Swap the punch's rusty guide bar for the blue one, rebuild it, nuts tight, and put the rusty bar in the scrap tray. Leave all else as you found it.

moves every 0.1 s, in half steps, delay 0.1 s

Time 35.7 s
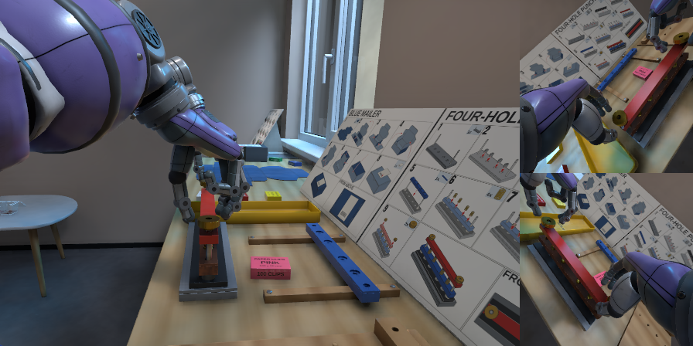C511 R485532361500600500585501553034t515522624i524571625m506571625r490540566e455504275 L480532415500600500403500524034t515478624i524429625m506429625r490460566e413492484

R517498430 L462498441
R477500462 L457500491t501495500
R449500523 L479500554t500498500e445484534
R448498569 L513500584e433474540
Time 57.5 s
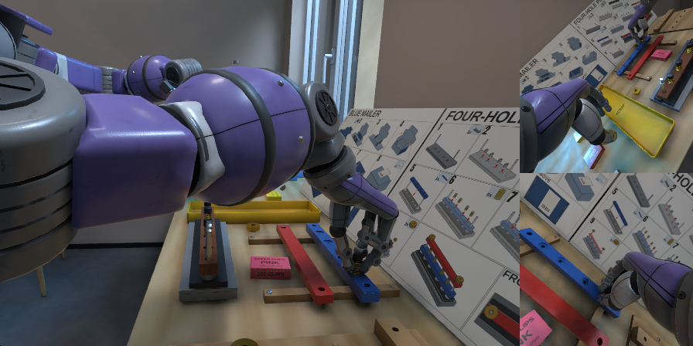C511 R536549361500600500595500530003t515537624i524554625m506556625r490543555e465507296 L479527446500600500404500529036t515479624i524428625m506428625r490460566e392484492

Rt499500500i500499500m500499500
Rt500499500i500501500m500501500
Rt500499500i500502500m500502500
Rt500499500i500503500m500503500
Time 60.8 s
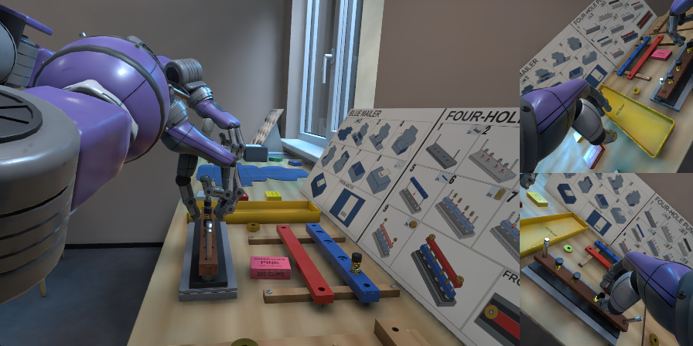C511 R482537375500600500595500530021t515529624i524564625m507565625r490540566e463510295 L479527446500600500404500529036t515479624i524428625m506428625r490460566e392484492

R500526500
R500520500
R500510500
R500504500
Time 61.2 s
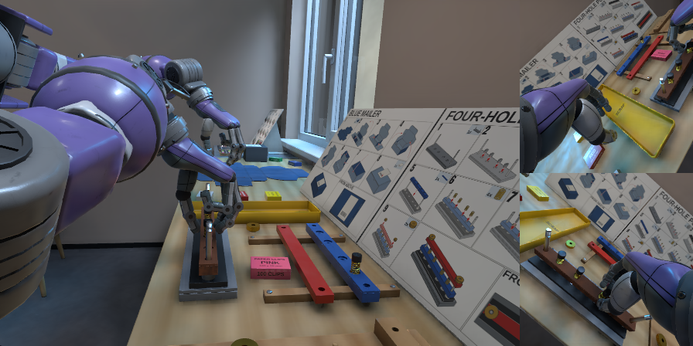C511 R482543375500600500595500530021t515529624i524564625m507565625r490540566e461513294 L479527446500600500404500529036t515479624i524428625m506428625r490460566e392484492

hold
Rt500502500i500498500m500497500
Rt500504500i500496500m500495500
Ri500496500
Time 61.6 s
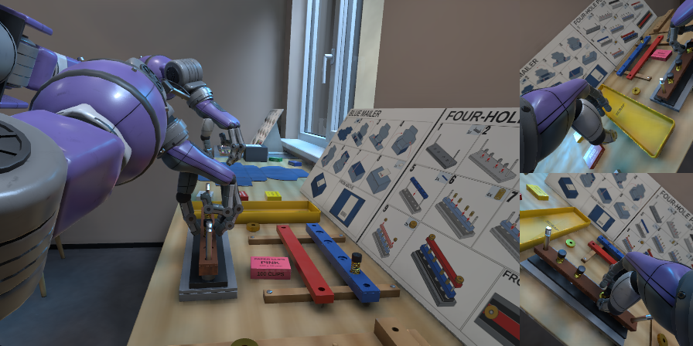C511 R482543375500600500595500530019t515530624i524563625m507564625r490540566e461513294 L479527446500600500404500529036t515479624i524428625m506428625r490460566e392484492

Rt500504500i500496500m500495500
Rt500503500i500496500m500495500
Rt500503500i500496500m500495500
Rt500503500i500495500m500495500
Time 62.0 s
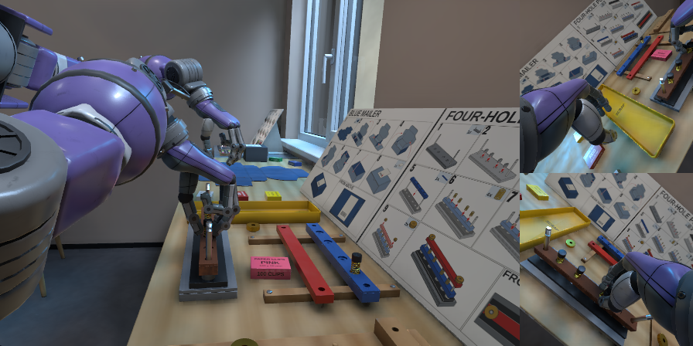C511 R482543375500600500595500530008t515534624i524558625m507557626r490540566e461513294 L479527446500600500404500529036t515479624i524428625m506428625r490460566e392484492

Rt500499500i500495500m499500500
Ri500495500
Rt500502500i499500500m500497499
Rt500508498i499499499m500494498r500500499
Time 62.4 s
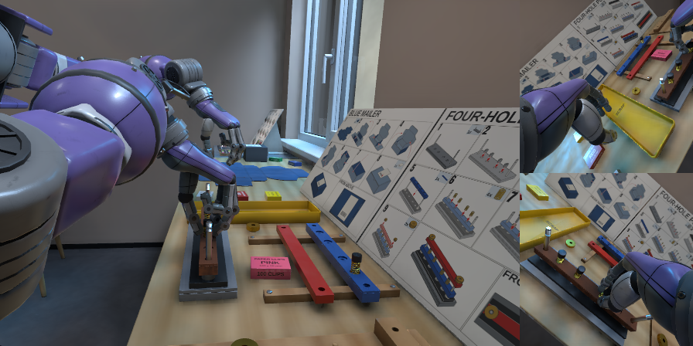C511 R482543376500600500595500530007t515533624i524553626m506557626r490540566e461513294 L479527446500600500404500529036t515479624i524428625m506428625r490460566e392484492

Ri499499499r500500497
Rt500508498i499497499
Rr500500497
R500498500i499496498m500495498r500500497
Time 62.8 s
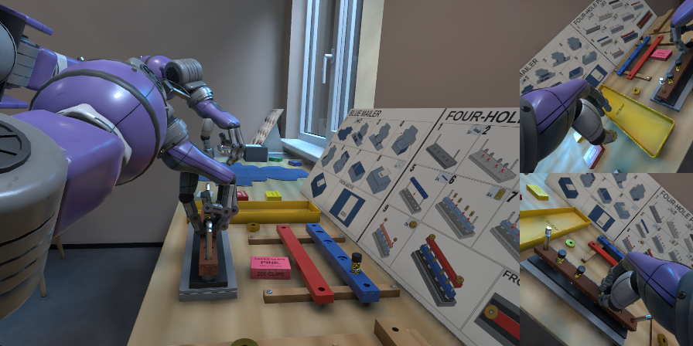C511 R482543376500600500595500530004t515535624i523554625m506555626r490540562e461513294 L479527446500600500404500529036t515479624i524428625m506428625r490460566e392484492

R500496500
R500492500r500500497
R500486500
R500480500
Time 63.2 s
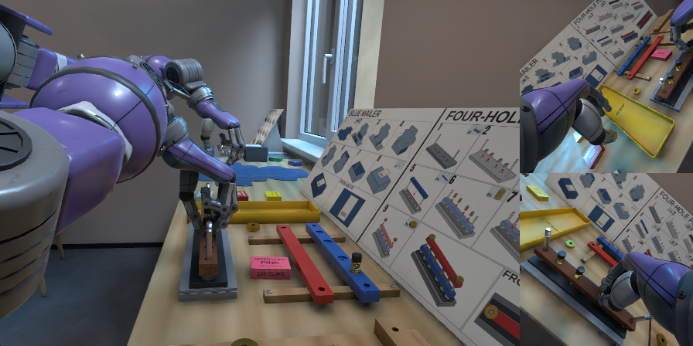C511 R482542375500600500595500530004t515535624i523553625m507555626r490540559e461513294 L479527446500600500404500529036t515479624i524428625m506428625r490460566e392485492

R500470500i500498500r500501498e511482503
R503464501e514476504
R520466499
R542474498i499497499r500502499
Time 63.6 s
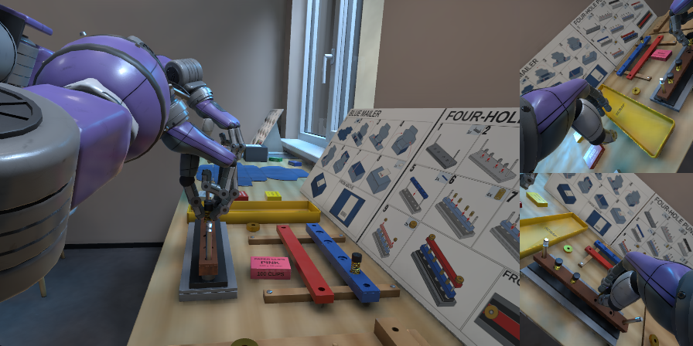C511 R482536375500600500595500530004t515535624i524554625m507555626r490541557e463509295 L479527446500600500404500529036t515479624i524428625m506428625r490460566e392485492

R572486495
R594496493
R604500492t500508497
R611500491t500509497m499494497e509482504
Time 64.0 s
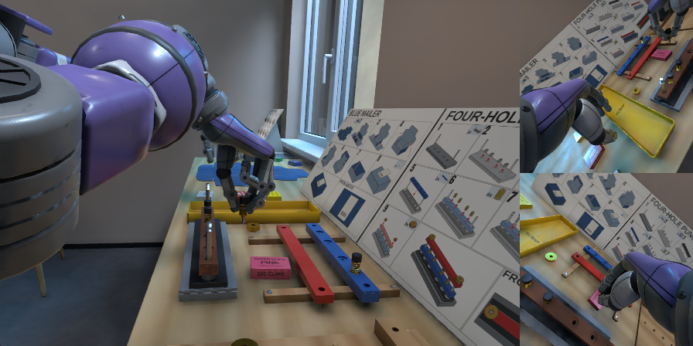C511 R501533375499600500595501530004t515535624i524554625m507555626r490543556e465505295 L479527446500600500404500529036t515479624i524428625m506428625r490460566e392484492

R613500491t500510497i499496498e512482514
R611504491t500511497m499493497e513484520
R606514491e511490526
R594528493m500494497r500500499e509498529
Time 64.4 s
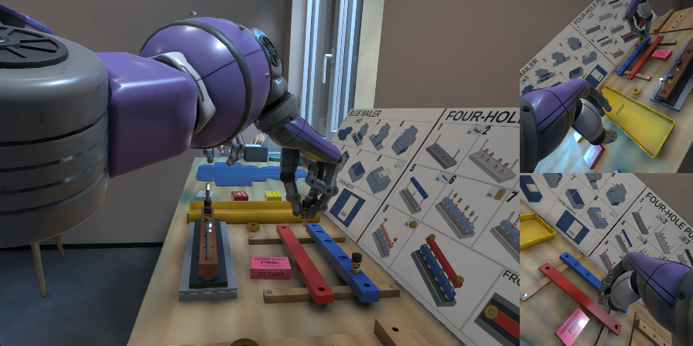C511 R524534373499600500595501530003t515536624i524554625m506555626r490543556e468502300 L479527446500600501404500529036t515479624i524428625m506428625r490460566e392484492

R568544495e503508523
R537550496
R517538498
R504520500t499508497i499497499
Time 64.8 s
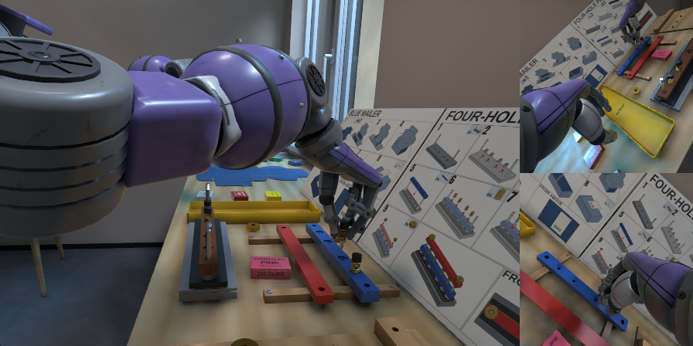C511 R534543372499600500595501530003t515536624i524554625m506555626r490543555e468504304 L479527446500600500404500529036t515479624i524428625m506428625r490460566e392484492

R500508500t499506498m500495498
Rr500500501
Rt499507498i500498499
hold
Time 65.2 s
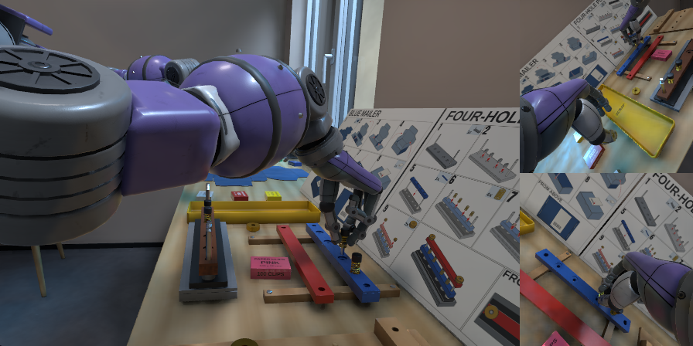C511 R534544373500600500595500530004t515536624i523554625m506555626r490543556e468504303 L479527446500600500404500529036t515479624i524428625m506428625r490460566e392484492

hold
R500504500
R500508500
R500514500
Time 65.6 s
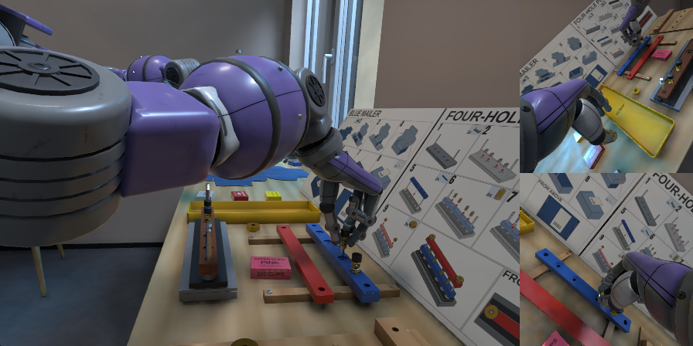C511 R534545373500600500595500530004t515536624i524554625m507555626r490543556e468505303 L479527446500600500404500529036t515479624i524428625m506428625r490460566e392484492

R500516500
R500520500
R500518500
R500512500
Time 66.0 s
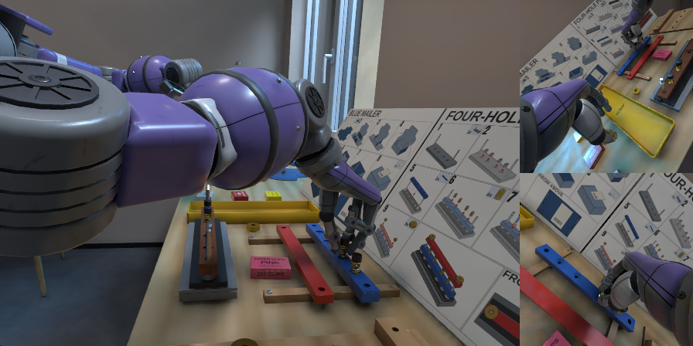C511 R534548372500600500595500530004t515536624i524554625m507555626r490543556e467506304 L479527446500600500404500529036t515479624i524428625m506428625r490460566e392484492

hold
Rt500508498m499494497
Rt500509497
Rt500507498
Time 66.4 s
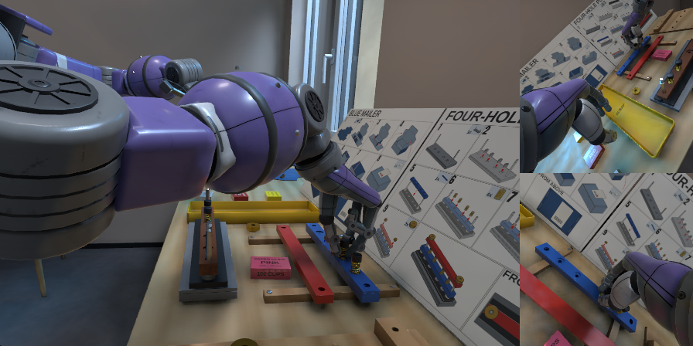C511 R534549373500600500595500530003t515536624i524554625m506555626r490543556e467507304 L479527446500600500404500529036t515479624i524428625m506428625r490460566e392484492

Rt500502499i500499500m500498499
Rt500499500i500501500m501501500
Rt500498500m501502500
Rt500498500i500502500m500502500
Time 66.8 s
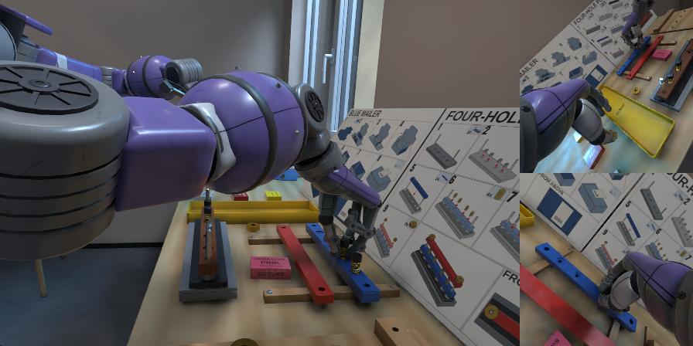C511 R534549373500600500595500530006t515535624i524555625m506556626r490543556e467507304 L479527446500600500404500529036t515479624i524428625m506428625r490460566e392484492

Rt500497500i500503500m500502500
Rt500494500i500507500m500507500r500499501
Rt500495500i500508500m500508499r500499505
Rt500497500m500506499r500499505
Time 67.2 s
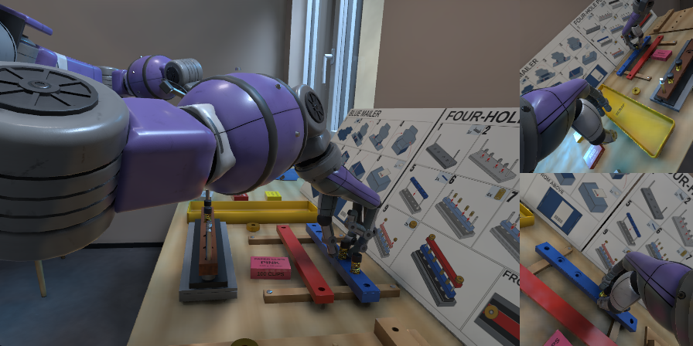C511 R534549372500600500595500530015t515531624i524560625m506561626r490542557e467507304 L479527446500600500404500529036t515479624i524428625m506428625r490460566e392484492

Rm500502500r500499505
R500498500r500499505
R500492500r500499504
R500484500
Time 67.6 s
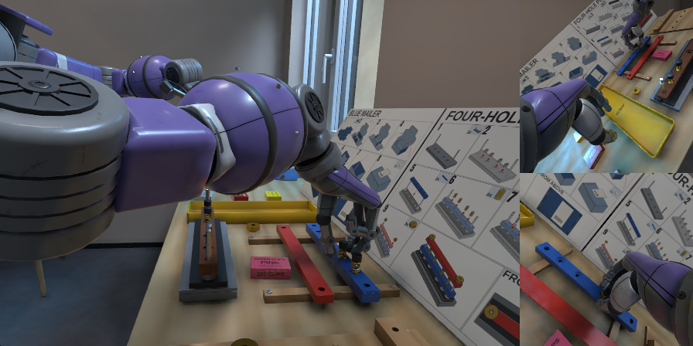C511 R534548372500600500595500530021t515529624i524564625m506565625r490541565e467507304 L479527446500600500404500529036t515479624i524428625m506428625r490460566e392484492

R500468500
R498454501
R483444507r500500501
R466446513
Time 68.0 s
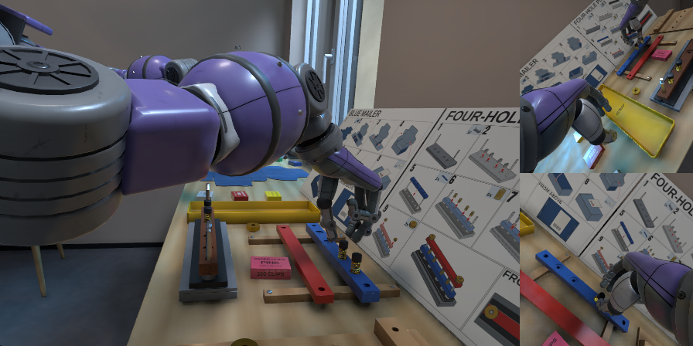C511 R533540373500600500595500530021t515529624i524565625m506565625r490541566e468503303 L479527446500600500404500529036t515479624i524428625m506428625r490460566e392484492

R440460523
R419478530e497498490
R405492535e497506495
R403496536e497510504
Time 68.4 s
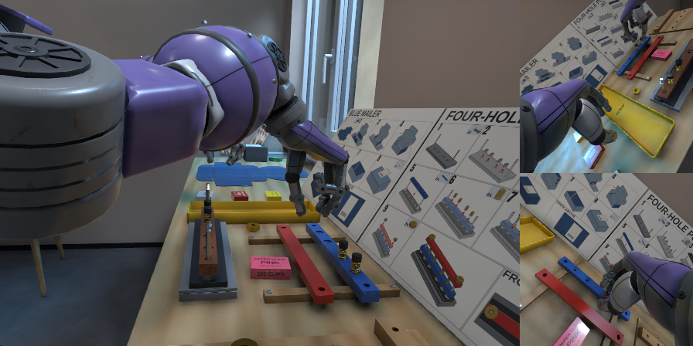C511 R520534377500600500595499530021t515529624i524565625m506565625r490541566e468503302 L479527446500600500404500529036t515479624i524428625m506428625r490460566e392484492

R403502536e498516513
R404500538e499514519
R402502537e501516527
R403502536e502516533
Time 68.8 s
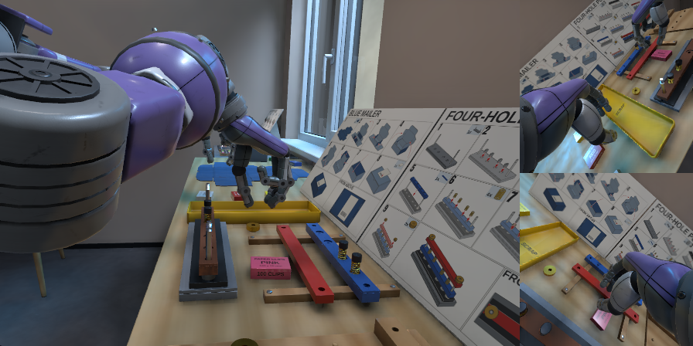C511 R499534385501600500595499530021t515529624i524565625m506565625r490541566e467505304 L479527446500600500404500529036t515479624i524428625m506428625r490460566e392484492

R413504533e501514536
R425504529
R449506518
R470510512
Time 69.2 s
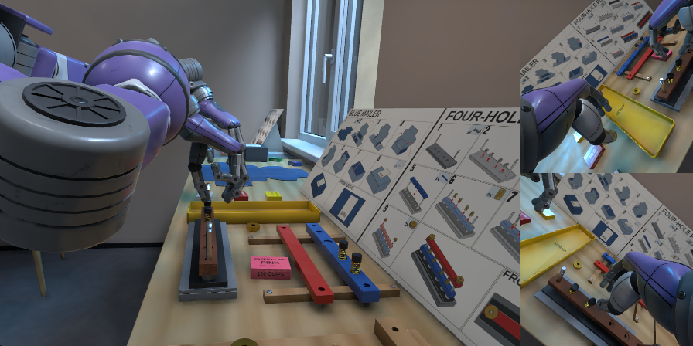C511 R481534391500600500595500530021t515529624i524565625m506565625r490541566e467509312 L479527446500600500404500529036t515479624i524428625m506428625r490460566e392484492

R487508505
hold
hold
hold
R500508500
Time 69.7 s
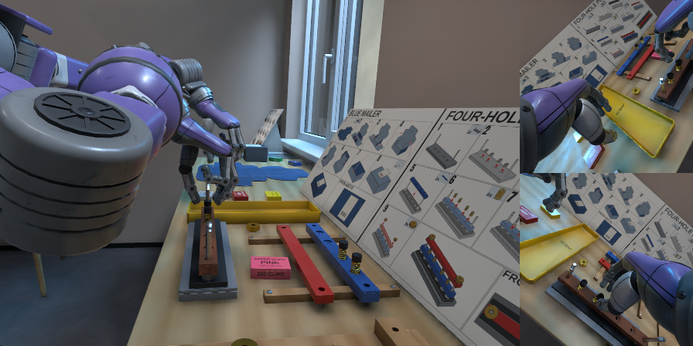C511 R479535391500600500595500530021t515529624i524565625m506565625r490541566e467510313 L479527446500600500404500529036t515479624i524428625m506428625r490460566e392484492

R500520500
R500528500
R503530501
R500526500
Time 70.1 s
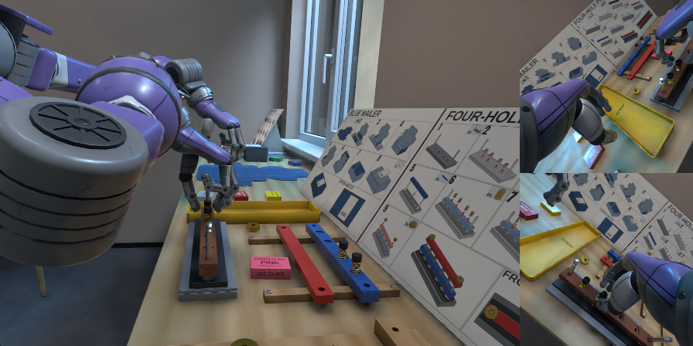C511 R479540392500600500595500530021t515529624i524565625m506565625r490541566e466513312 L479527446500600500404500529036t515479624i524428625m506428625r490460566e392484492

R500520500
R500510500
hold
R500500500
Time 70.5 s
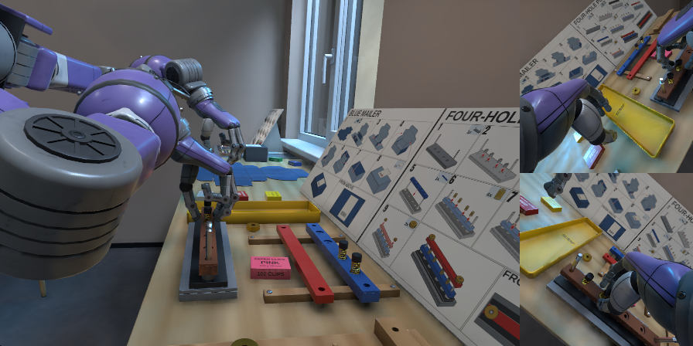C511 R479543392500600500595500530021t515529624i524565625m506565625r490541566e465514311 L479527446500600500404500529036t515479624i524428625m506428625r490460566e392484492

Rt500504500i499496500m500495500
hold
Rt500504500i500496500m500494499
Rt500504500i500496500m500494499
Rt500504500i500496500m500495500
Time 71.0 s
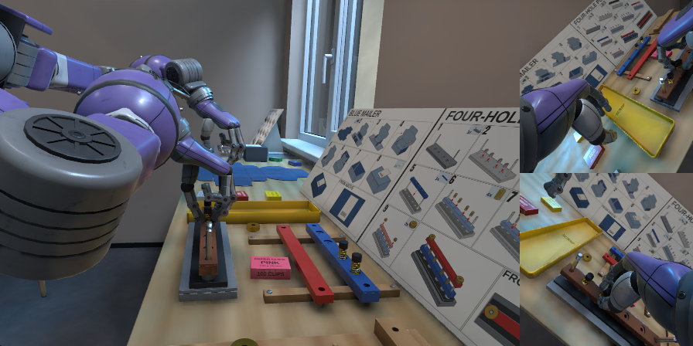C511 R479543392500600500595500530012t515533624i524560625m506559625r490541566e465514311 L479527446500600500404500529036t515479624i524428625m506428625r490460566e392484492

Rt500504500i500496500m500496500
Rt500499500i500496500m500501500
Ri500496500
Ri500495500
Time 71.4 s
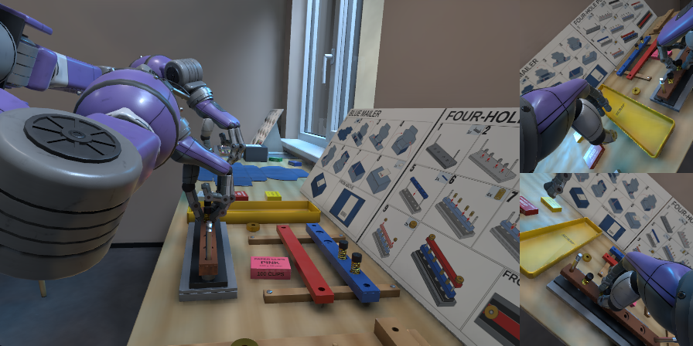C511 R479543392500600500595500530008t515534625i524555625m507557625r490541566e465514311 L479527446500600500404500529036t515479624i524428625m506428625r490460566e392484492

Rt500502500i500498500m500499500
Rt500506499i499499499m500497499r500500499
Rt500508498i499499499r500500497
Rt500506498
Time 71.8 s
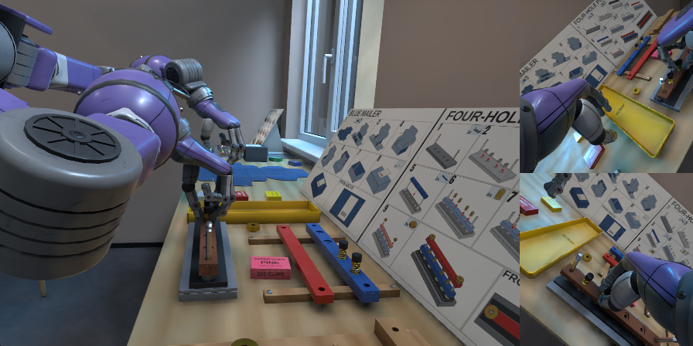C511 R479543392500600500595500530005t515535624i523554625m507557625r490541565e465514311 L479527446500600500404500529036t515479624i524428625m506428625r490460566e392484492

Rt500506498i499498499m499497499r500500497
R500498500t500506498i499497498m499496498r500500497
R500494500
R500488500t501507498i500496499m500495498r500500497
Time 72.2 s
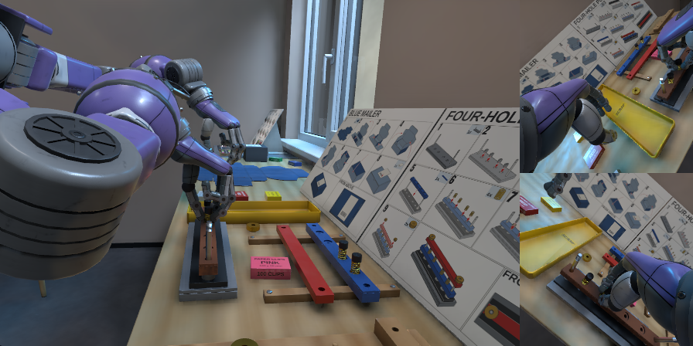C511 R479543392500600500595500530004t515536624i523554625m506557625r490541562e465514311 L479527446500600500404500529036t515479624i524428625m506428625r490460566e392484492

R500484500
R500476500r500501497
R500466500t500508498r500501497e512480505
R511464499
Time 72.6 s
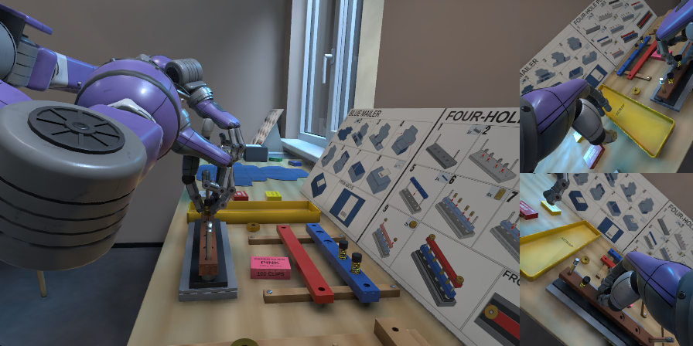C511 R479539392500600500595500530004t515536624i524553625m506556625r490541558e466513312 L479527446500600500404500529036t515479624i524428625m506428625r490460566e392484492

R530470497r500501498
R557482497m500495498
R583492494r500501499
R603496493t500509497
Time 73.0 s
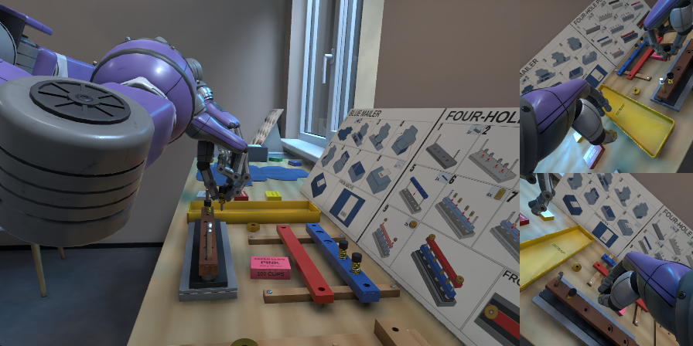C511 R488533391500600500595500530004t515536624i524553625m506557625r490542556e468508312 L479527446500600500404500529036t515479624i524428625m506428625r490460566e392484492

R611500491t500510497i499496498m500494497e507478492
R611500491e508476498
R611502491e508480507
R607508493e508486519
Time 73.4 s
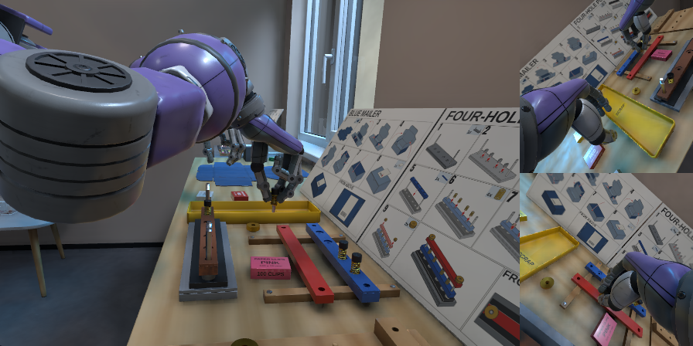C511 R511533390499600500595501530003t515536624i524553625m507556625r490543556e469504311 L479527446500600501404500529036t515479624i524428625m506428625r490460566e392484492

R604522492e505490522
R583536494
R554550494
R526546497
